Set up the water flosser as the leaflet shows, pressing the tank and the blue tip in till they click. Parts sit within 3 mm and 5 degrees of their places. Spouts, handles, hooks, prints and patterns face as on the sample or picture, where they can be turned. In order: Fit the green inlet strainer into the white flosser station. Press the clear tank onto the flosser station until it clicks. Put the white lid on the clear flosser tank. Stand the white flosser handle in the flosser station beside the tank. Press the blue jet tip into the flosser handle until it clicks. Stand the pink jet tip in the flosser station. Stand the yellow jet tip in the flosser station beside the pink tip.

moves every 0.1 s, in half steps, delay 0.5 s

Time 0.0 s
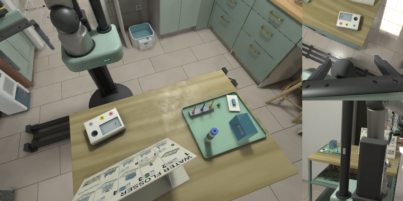C559 R401588347527593475430502429110e393509448

hold
B500503500
B500510500
B500520500
B500531500
B500541500
B500549500
B500555500
B500559500
B500563500
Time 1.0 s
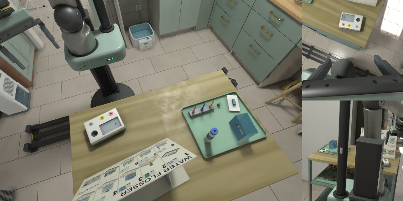C559 R408588349527593475430502429110e401509450

B500566500
B500567500
B500566500
B500564500
B500560500
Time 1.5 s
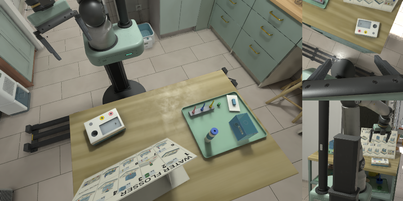C559 R438588358527593475430502429110e430509460

B500554500
B500547500
B500539500
B500530500
B500520500
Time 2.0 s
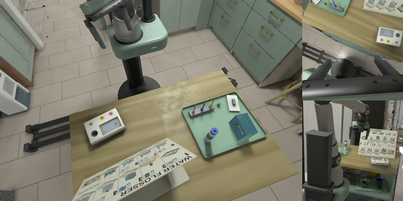C559 R475588370527593475430502429110e465509470

B500510500
hold
hold
hold
hold
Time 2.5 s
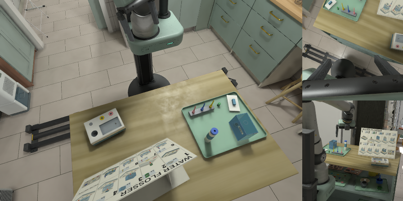C559 R491588375527593475430502429110e483509476

R501500497
R510500489501496502500
R523500474501490502500
R541502452500484504500
R556502436501478506500
R565504427503476505500
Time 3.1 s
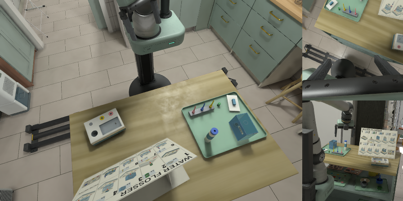C559 R491588375527593475430502429110e484509476

R566506425503474505500
R566508425500474504500
R565508426500474504500
R566510425502474504500
R565514423502474504500
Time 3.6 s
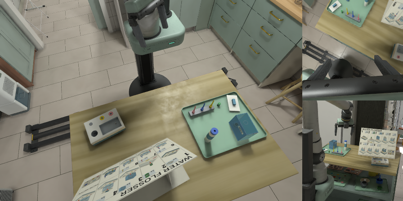C559 R502589363527594480440500420110e485506459

R566516425499474503500
R564514428501476502500
R559516433501476502500
R552516440501478502500
R538510458500486500500
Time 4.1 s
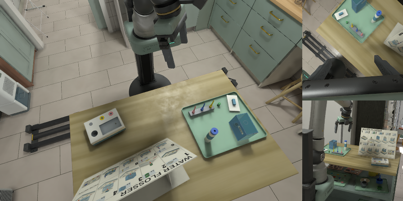C559 R520591343526596489462500407110e490508432

R523506474500492500500
R510502489
hold
hold
hold
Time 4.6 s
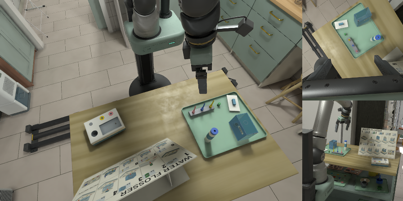C559 R536595325525597496483500401110e497517410

hold
hold
hold
hold
hold
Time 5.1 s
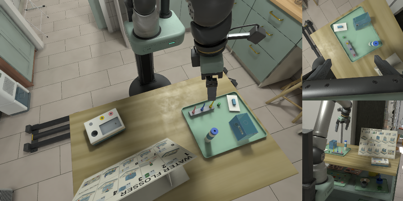C559 R538596322526597496486500401110e498518408

R513512505500498500460
R529528511500498500460
R550548516500500500460
R564562523500500500460
R569574525500500500460
R566582522
R558590519
R548594517
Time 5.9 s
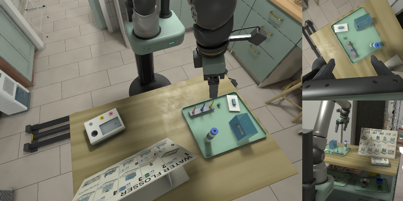C559 R542600324526597497486500401067e500518408

R535592513
R521586508
R510564502
R503540501
R499518503
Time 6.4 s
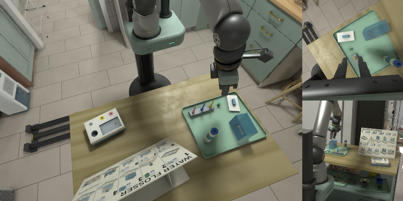C559 R559622330525597497486500401027e509524402

hold
hold
R499500498
R499502498
R500510500
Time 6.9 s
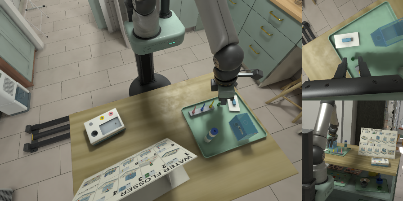C559 R564640331526597497486500401027e513529396

R500520500
R502526499
R501528497
R500522500
R498516501
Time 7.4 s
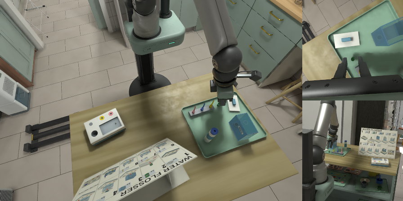C559 R563641331526597497486500401027e513529396

R500508500
hold
hold
R500498500500500500482
hold
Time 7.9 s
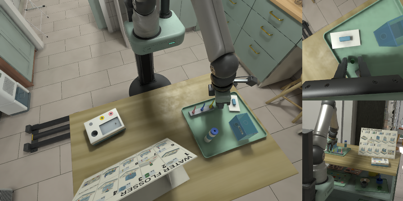C559 R563647331526597497486500401027e514532393

hold
R500500500500500500497
hold
hold
hold
hold
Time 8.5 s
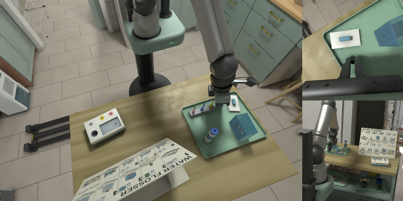C559 R564647331526597497486500401009e514532393

R498484501
R497462499500502500500
R490434498500508500500
R479416497500514500500e477462540
R459412493500518500500
R441418488500522500500
R424432485500524500500
R413446483500526500500
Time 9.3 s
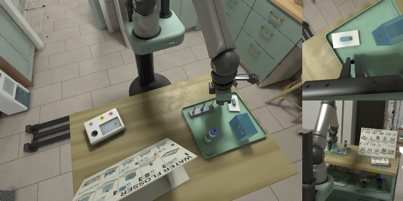C559 R563639331526597496484500401009e512528397

R403464481501526502500
R400476480500528500500
R398486481500528500500
R396494480500526500500
R396502480500526500500
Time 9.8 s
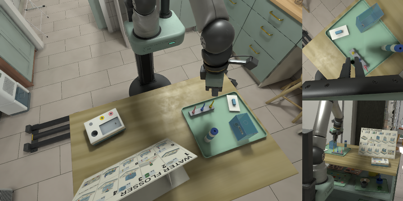C559 R545619328524596490463500407009e503519408

R396508480501526502500
R396512480501526502500
R396518480500526500500
R398522481500526500500
R400524480500526500500
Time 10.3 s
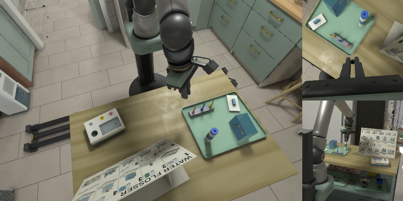C559 R517615322521596484440500420009e495516411

R400528480500526500500
R398532481500528500500e469516471
R401538482499528503500e468520469
R405540481499528503500
R415542484500528500500
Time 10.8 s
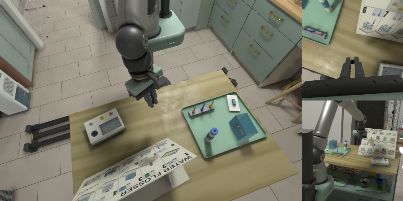C559 R489621317517597480423501437009e489518406

R428544487500526500500
R455534493500520500500
R480522496498514501500
R495510498
hold
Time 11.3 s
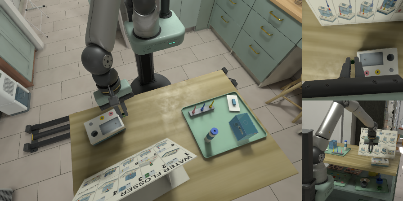C559 R463631312511597477409500460009e481524397

hold
hold
R500508500
R500516500502500499500
R500518500
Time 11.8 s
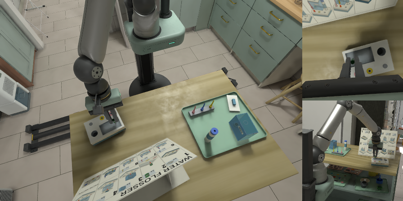C559 R456636310508597475405500470009e480527393

R502514499
R500512500
R500512500
R500508500
hold
hold
